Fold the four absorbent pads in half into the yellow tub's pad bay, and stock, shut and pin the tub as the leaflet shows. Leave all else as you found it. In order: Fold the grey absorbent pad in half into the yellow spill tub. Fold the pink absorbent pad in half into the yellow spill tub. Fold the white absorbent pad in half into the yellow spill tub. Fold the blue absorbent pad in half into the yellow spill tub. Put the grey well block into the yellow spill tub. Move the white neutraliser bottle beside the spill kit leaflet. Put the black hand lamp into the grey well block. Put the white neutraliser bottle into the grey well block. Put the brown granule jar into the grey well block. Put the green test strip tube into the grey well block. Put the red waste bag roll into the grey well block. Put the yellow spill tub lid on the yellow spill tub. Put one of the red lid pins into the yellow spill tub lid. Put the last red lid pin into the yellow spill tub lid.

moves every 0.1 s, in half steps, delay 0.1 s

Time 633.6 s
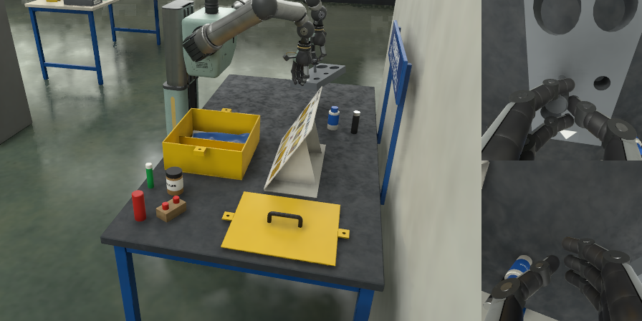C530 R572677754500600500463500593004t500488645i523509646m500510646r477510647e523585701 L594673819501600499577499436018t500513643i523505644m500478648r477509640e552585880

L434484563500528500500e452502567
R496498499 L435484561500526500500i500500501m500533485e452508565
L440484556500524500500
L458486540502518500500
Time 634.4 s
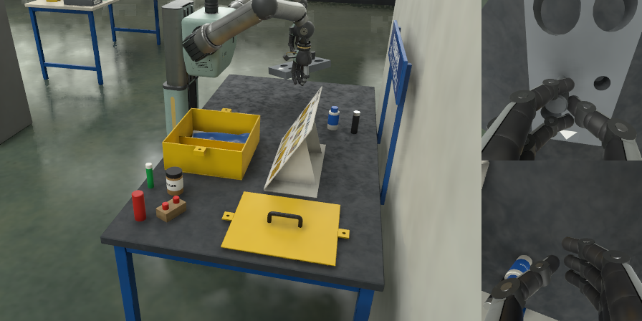C530 R572677754500600500463500593004t500488645i523509646m500510646r477510647e523585701 L575669840500600499554499416018t500513643i523505645m500478648r477509640e536588904

hold
hold
hold
Lt500478489m500534484
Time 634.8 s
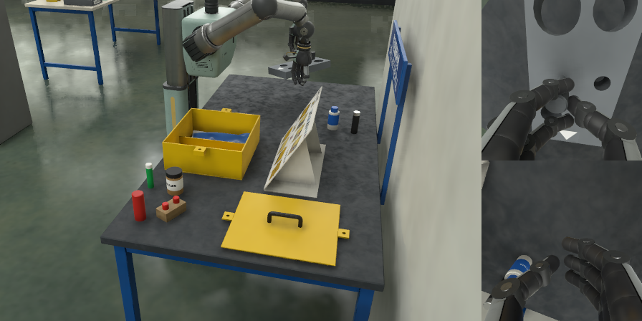C530 R572677754500600500463500593004t500488645i523509646m500510646r477510647e523585701 L574668840500600499554499416018t500513643i523505645m500478648r477509640e536588903

hold
hold
Li500499501 B499498497
B496493488
B491486474
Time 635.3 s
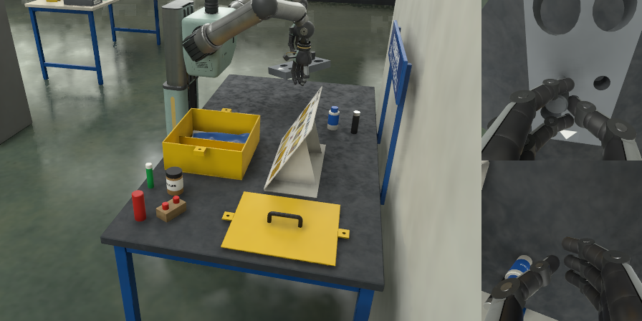C530 R572677754500600500464500593004t500488645i523509646m500510646r477510647e522585701 L575669840500600499554499416018t500513643i523504645m500478648r477509640e536588903

L494494490500500498500 B486478461
B481471449
Lm500535483 B478466440
B475462431
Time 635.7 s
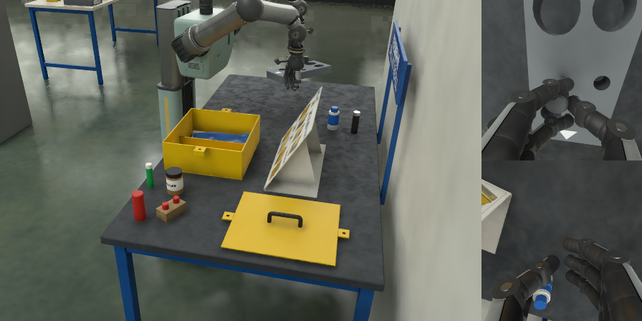C530 R559677734499600500474500597004t500488645i523509646m500510646r477510647e504585687 L571669819500600499545499411018t500513643i523504645m500478648r477509640e540588886

B473461428
B472459425
B472459425
B474462431
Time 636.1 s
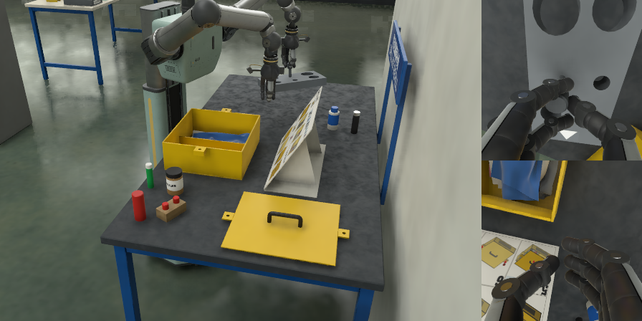C530 R528677701499600500495500600004t500488645i523509646m500510646r477510647e464585666 L558669781500600499524499403018t500513643i523504645m500478648r477509640e542588853

B476465436
L499498504 B480470445
B484476455
Li500498501m500535482 B488482467
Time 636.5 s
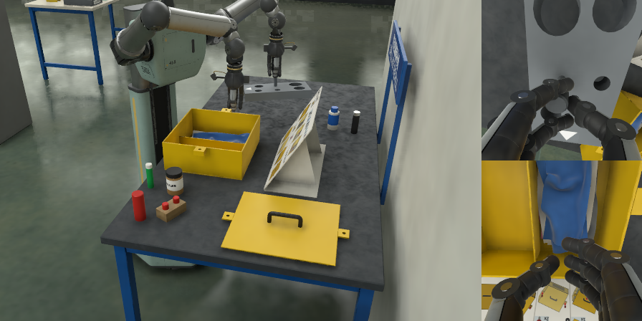C530 R493677677500600500515500599004t500488645i523509646m500510646r477510647e425585656 L538668750500600499505499400018t500513643i523504646m500478648r477509640e537588824

B493490481
hold
hold
hold
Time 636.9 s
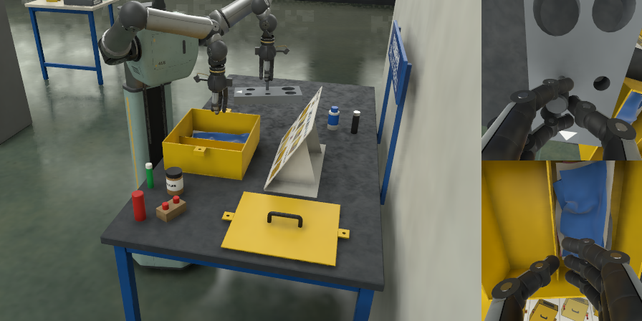C530 R480677670500600500521500598004t500488645i523509646m500510646r477510647e411585654 L530668740500600499498499400018t500513643i523504646m500478647r477509640e534588815

hold
hold
hold
hold
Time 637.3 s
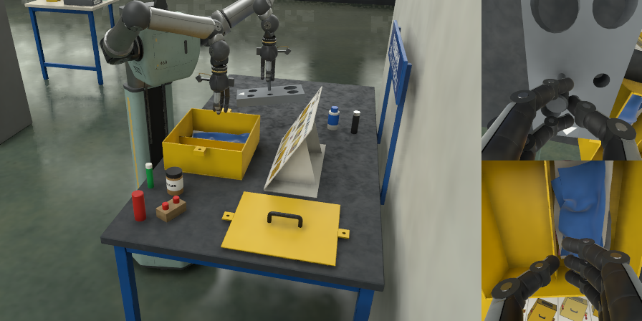C530 R482677671499600500521500598004t500488645i523509646m500510646r477510647e411585654 L532669741499600499499499400018t500513643i523504646m500478647r477509640e535588815

Lt500479490i500497502
hold
hold
R505506505
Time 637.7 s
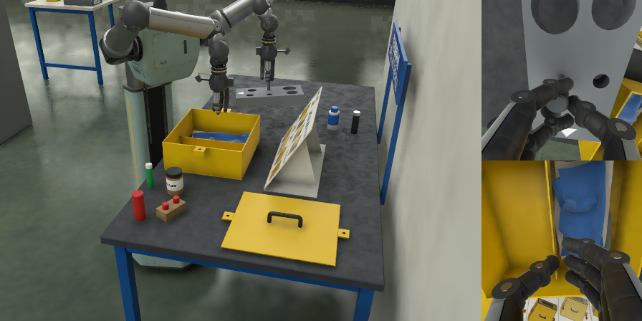C530 R482677671499600500521500598004t500488645i523509646m500510646r477510647e411585654 L531669741500600499499499400018t500513644i523504646m500478647r477509640e535588815

R514516509
R530534519
R546546525
R553554530
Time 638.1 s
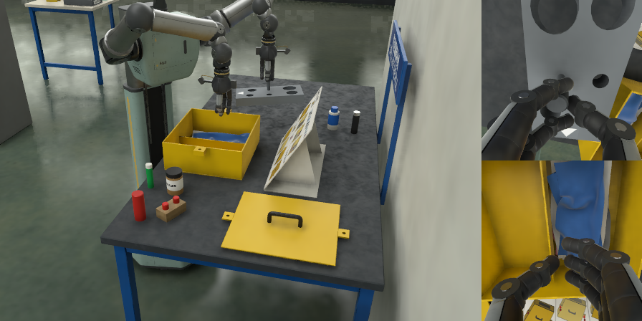C530 R486681673499600500521500598004t500488645i523509646m500510646r477510647e416587655 L531668741500600499499499400018t500513644i523504646m500478647r477509640e535588815

R551554530
R540558523
R529560517
R514560509
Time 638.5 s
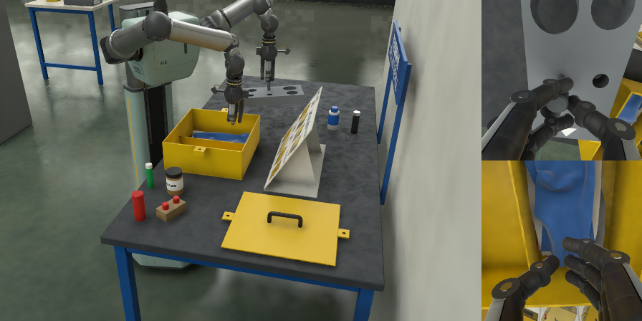C530 R497693679499600500521500598004t500488645i523509646m500510646r477510647e429596660 L532669741500600499499499400018t500513644i523504646m500478647r477509640e535588815

R505558503e522536503
R500558500e516532502
R500554500
R499544504
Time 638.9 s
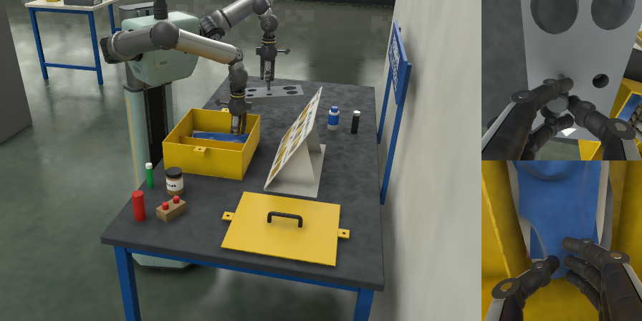C530 R500707680499600500521500598004t500488645i523509646m500510646r477510647e434604661 L531669741500600499499499400018t500513644i523504646m500478647r477509640e535588815

R501532504
R501524506
R505516507
R508506512
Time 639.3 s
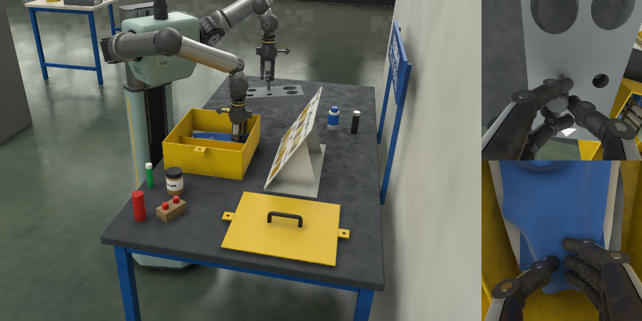C530 R500715681499600500521500598004t500488645i523509646m500510646r477510647e436609661 L531669741500600499499499400018t500513644i523504646m500478647r477509640e534588815

R509500514
R509498514 Li500496502
R509498514
R511498515
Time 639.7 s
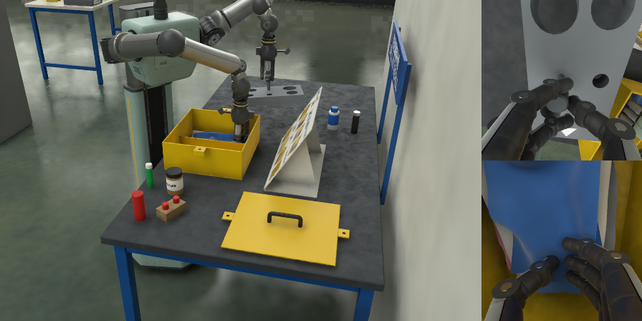C530 R503716684499600500521500598004t500488645i523509646m500510646r477510647e439611664 L531669741500600499499499400018t500513644i523504646m500478647r477509640e534588815

R511498515
R511498515
R509496514
R506486512
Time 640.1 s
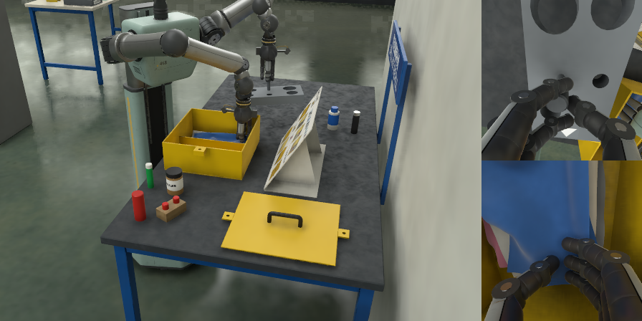C530 R506716687499600500521500598004t500488645i523509646m500510646r477510647e441611667 L531669741500600499499499400018t500513644i523504646m500478647r477509640e534588815

R503474507
R500464502
R493456496
R486444489e482460496
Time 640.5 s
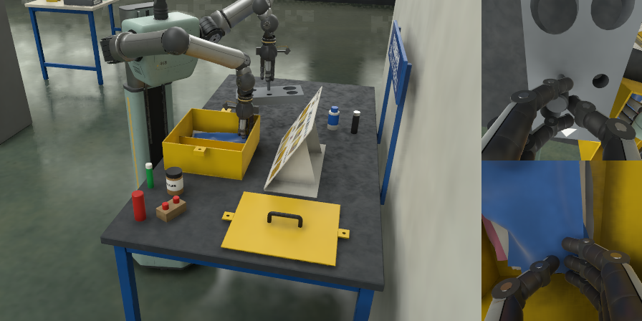C530 R507711688499600500521500598004t500488645i523509646m500510646r477510647e441609668 L531669741500600499499499400018t500513644i523504646m500478647r477509640e534588815

R479436483
R473430475
R466428470
R466428468
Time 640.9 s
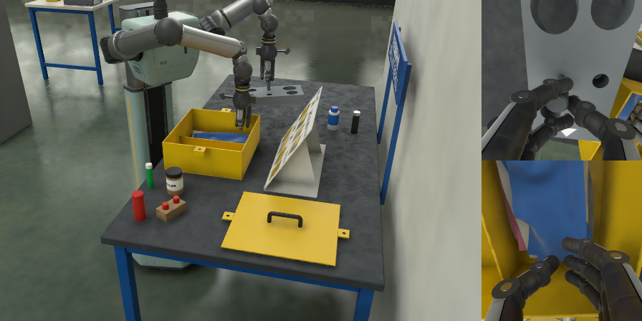C530 R504698685500600500521500598004t500488645i523509646m500510646r477510647e436600665 L531669741500600499499499400018t500513644i523504646m500478647r477509640e535588815

R470434471
R476452478
R484468488
R491484494 Lm500534483
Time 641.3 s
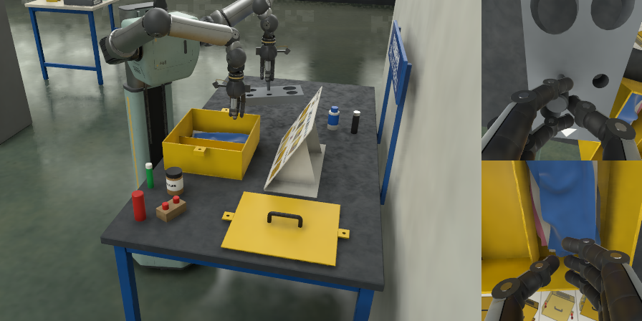C530 R498685679500600500521500598004t500488645i523509646m500510646r477510647e427592662 L531669741500600499499499400018t500513644i523504646m500478647r477509640e535588815

hold
hold
hold
hold
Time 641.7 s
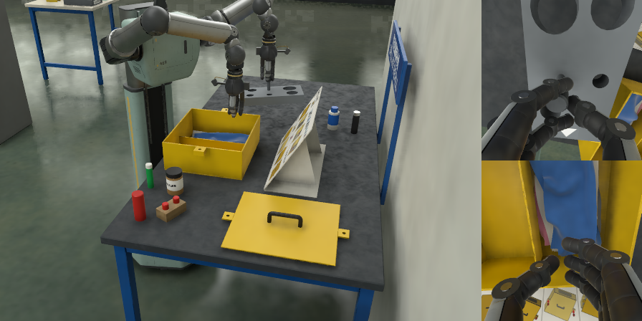C530 R497683678499600500521500598004t500488645i523509646m500510646r477510647e426591661 L531669741500600499499499400018t500513644i523504646m500478647r477509640e535588815

hold
R496498499
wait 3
R485494493t500496500i500504500m500503500r500504500 L493496496
R473488484500498500500t500493500i500508500m500507500r500507500 L489496493
R454482467500494500500t500490500i500511500m500510500r500510500 L481494485502500500500
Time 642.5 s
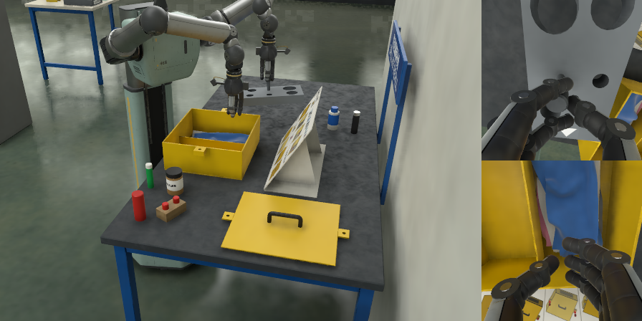C530 R495682676499600500521500598006t500487645i523511646m500511646r477511647e425590661 L531669740500600499499499400018t500513644i523504646m500478647r477509640e535588815

R436478455500490500500t500488500i500512501m500512501r500511500e441478470 L474492480
R426476448500488500500t500488500i500512501m500512501r500512500e429476468 L465490472502502502500
R424476448500486500500t500487500i500512500m500512500r500512500e427480467 L460490468502502502500
R420480447500484500500t500487500i500512500m500512500r500512500e423486468 L459490464502502502500
